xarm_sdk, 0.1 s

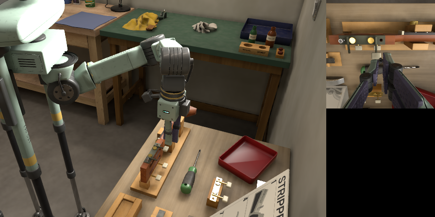R 625 -248 144, -1 0 -100, 32 95 0, 8. Base. Camera 626 -892 689, -3 82 -57, 100 5 3
arm.set_servo_cartesian([624.7, -247.8, 143.6, -180.0, -0.5, 161.5])
arm.set_gripper_position(54)
base.move(0.0, 0.0, 0.0)

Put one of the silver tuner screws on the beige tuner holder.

arm.set_servo_cartesian([671.4, -263.2, 130.6, -180.1, -0.1, 161.5])
arm.set_gripper_position(2)
base.move(0.1, -0.1, 0.0)
